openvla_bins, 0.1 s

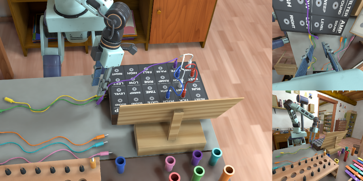R -132 -18 1095, -28 71 65, 47 69 -55, 38. Base. Camera 933, 5 -65 -76

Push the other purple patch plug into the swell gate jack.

127 134 132 129 128 124 39 128 128 128
